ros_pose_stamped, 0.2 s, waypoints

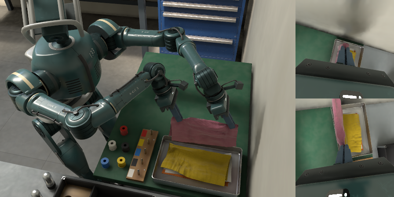R 525 86 187, 48 5 -88, 43 -89 18, 2. L 698 167 191, 53 8 -85, 42 -89 18, 3. Base. Camera 967 -572 1076, -47 53 -70, 78 62 -6
right_pose: {position: {x: 0.5249, y: 0.0863, z: 0.1873}, orientation: {x: 0.940, y: 0.236, z: 0.245, w: 0.037}}
right_gripper: {position: 0.0021}
left_pose: {position: {x: 0.6985, y: 0.1665, z: 0.1915}, orientation: {x: 0.931, y: 0.235, z: 0.277, w: 0.028}}
left_gripper: {position: 0.0028}
base: {forward: 0.0000, left: 0.0000, turn_left: 0.000}

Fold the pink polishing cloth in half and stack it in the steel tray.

right_pose: {position: {x: 0.5344, y: 0.0641, z: 0.1862}, orientation: {x: 0.936, y: 0.241, z: 0.249, w: 0.059}}
right_gripper: {position: 0.0000}
left_pose: {position: {x: 0.7079, y: 0.1443, z: 0.1903}, orientation: {x: 0.928, y: 0.236, z: 0.285, w: 0.048}}
left_gripper: {position: 0.0003}
base: {forward: -0.0001, left: 0.0002, turn_left: 0.000}
